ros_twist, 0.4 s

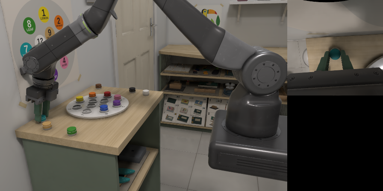R 750 107 23, 24 1 -97, 3 -100 0, 28. Base. Camera 136 750 383, 32 -89 -34, -94 -33 -3

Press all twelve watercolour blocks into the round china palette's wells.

twist: {linear: {x: -0.008, y: -0.007, z: 0.064}, angular: {x: 0.00, y: 0.00, z: 0.00}}
gripper: {position: 0.000}
cmd_vel: {linear: {x: 0.000, y: 0.000}, angular: {z: 0.000}}
